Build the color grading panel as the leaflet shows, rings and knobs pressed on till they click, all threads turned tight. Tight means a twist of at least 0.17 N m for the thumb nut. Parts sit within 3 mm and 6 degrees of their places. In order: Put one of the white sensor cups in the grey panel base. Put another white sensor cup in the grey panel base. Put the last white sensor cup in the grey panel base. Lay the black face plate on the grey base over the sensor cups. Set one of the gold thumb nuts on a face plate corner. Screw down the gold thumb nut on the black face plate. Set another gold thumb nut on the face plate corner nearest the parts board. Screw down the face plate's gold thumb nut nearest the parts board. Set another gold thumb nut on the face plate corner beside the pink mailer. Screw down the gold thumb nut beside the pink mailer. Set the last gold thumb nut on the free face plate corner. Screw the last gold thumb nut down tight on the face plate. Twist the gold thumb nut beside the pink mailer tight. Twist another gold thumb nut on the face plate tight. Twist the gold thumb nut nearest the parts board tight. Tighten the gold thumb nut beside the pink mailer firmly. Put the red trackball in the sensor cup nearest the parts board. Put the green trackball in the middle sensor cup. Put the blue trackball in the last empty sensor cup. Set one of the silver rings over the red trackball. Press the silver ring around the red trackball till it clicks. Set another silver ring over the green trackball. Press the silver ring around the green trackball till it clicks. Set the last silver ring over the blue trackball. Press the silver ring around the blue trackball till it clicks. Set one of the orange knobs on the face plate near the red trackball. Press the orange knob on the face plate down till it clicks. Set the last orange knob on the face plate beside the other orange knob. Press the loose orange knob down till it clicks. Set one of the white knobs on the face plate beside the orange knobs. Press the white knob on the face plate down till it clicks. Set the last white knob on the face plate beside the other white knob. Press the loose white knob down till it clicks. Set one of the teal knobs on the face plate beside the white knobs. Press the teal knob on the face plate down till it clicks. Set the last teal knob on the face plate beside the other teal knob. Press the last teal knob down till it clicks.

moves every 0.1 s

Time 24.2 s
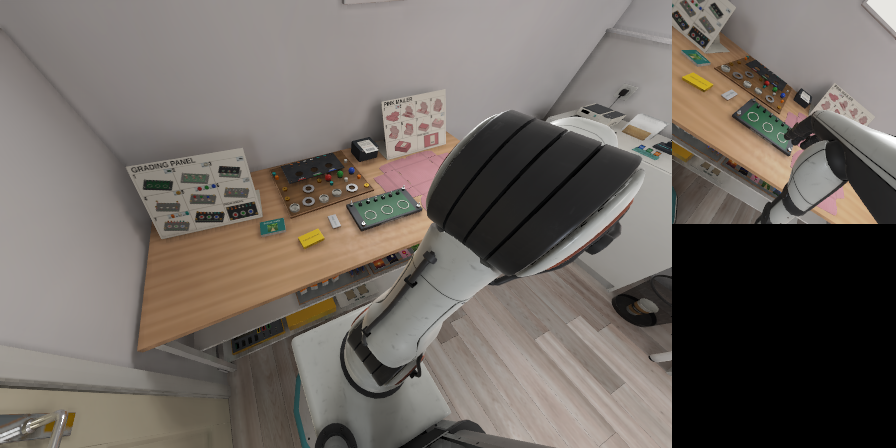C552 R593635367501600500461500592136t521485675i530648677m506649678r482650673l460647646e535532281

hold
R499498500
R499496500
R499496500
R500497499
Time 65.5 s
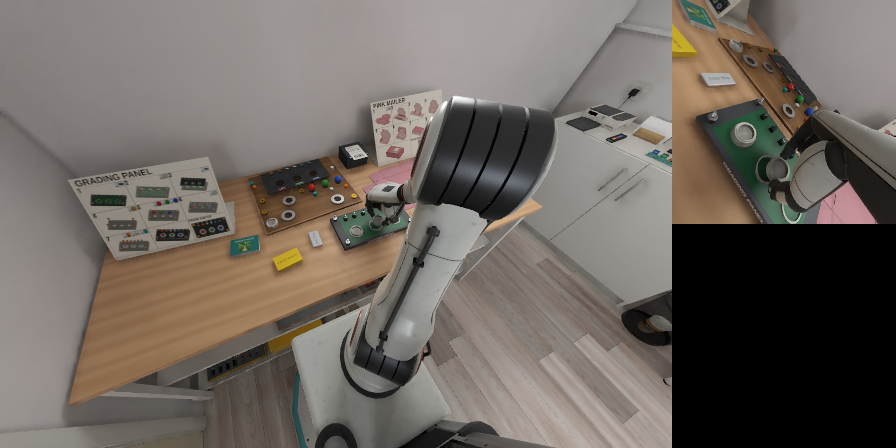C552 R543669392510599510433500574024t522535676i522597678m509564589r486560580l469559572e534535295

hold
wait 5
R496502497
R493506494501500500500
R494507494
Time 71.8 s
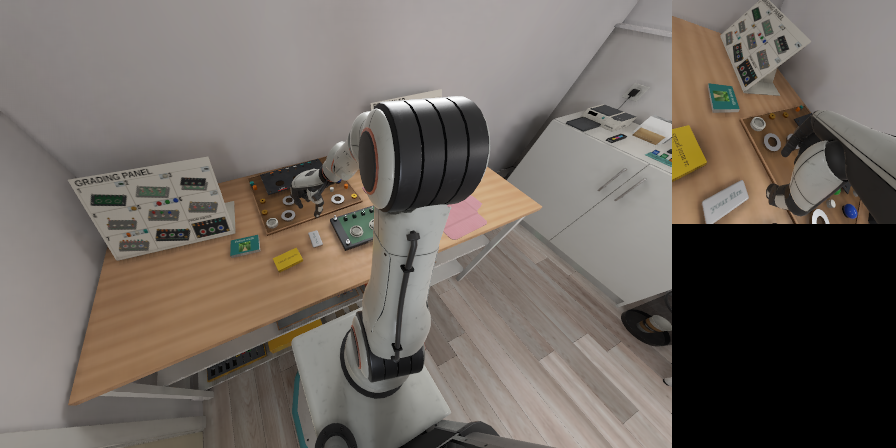C552 R472658394498600502416498555034t522528677i522605678m509562606r486557594l470555585e520535297

R447500503501494502500
R448502502501494502500
R449505502501495502500
R451511503500495502500
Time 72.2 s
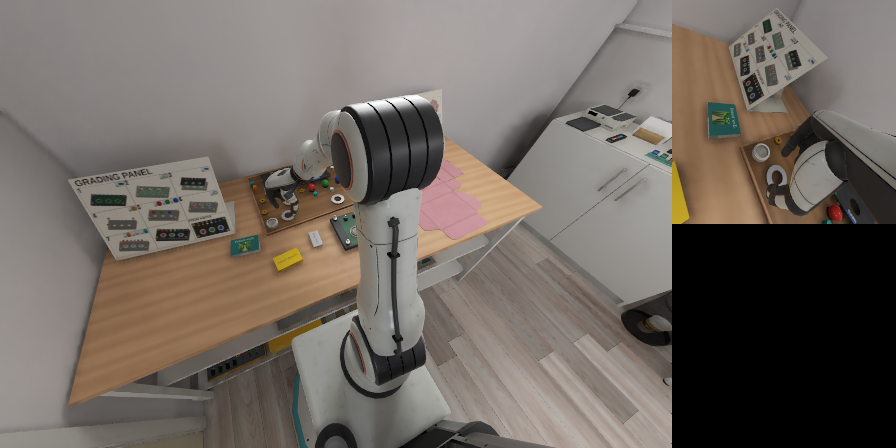C552 R449659395497600502412497547034t522528677i522605678m509562606r486557594l470555585e513538304

R458517503500495502500
R471519502501495502500
R487516500501496502500
R497510500501498502500
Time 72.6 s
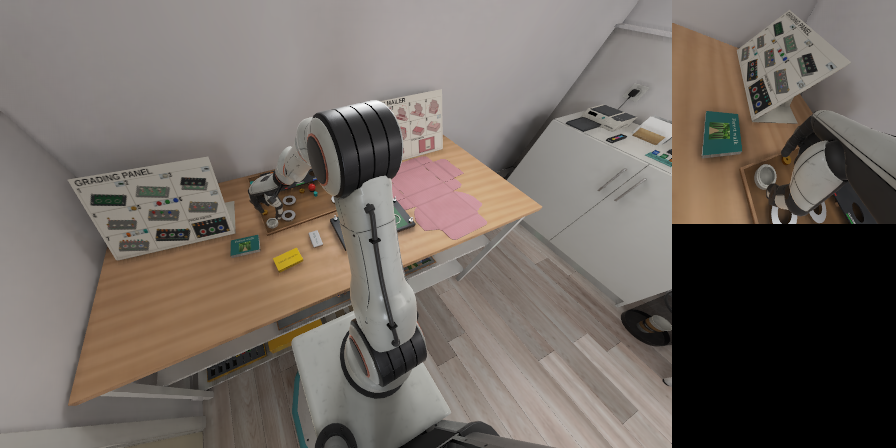C552 R435666396497600501409496540034t522528677i522605678m509562606r486557594l470555585e506542311

hold
R501501501
hold
hold
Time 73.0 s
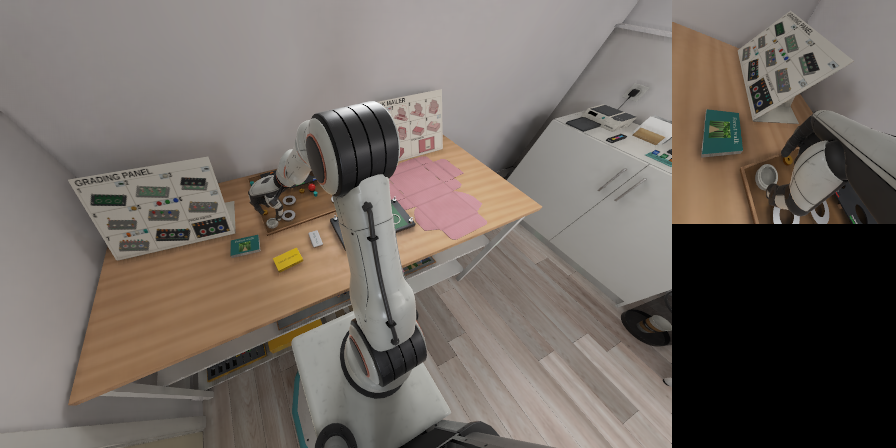C552 R435668396495600502408495540034t522528677i522605678m509562606r486557594l470555585e506543313

hold
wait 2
R502499499
hold
hold
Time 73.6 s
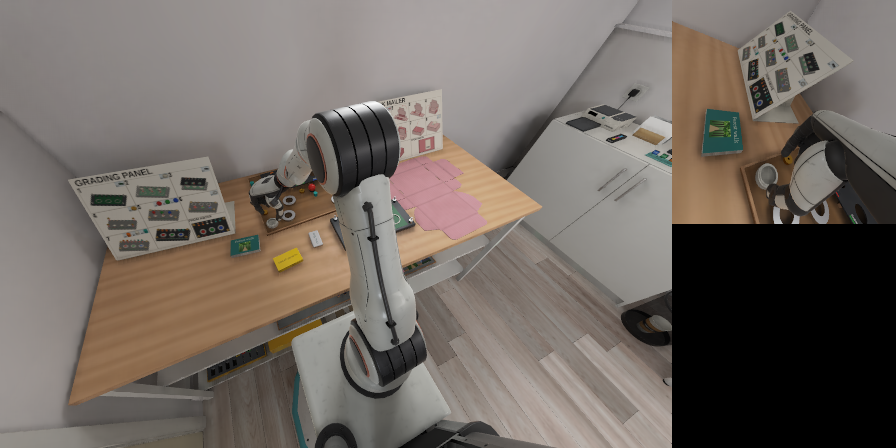C552 R435668396495600502408495540034t522528677i522605678m509562606r486557594l470555585e506543312

hold
R501503497
R502507495
R502512494
R502515495
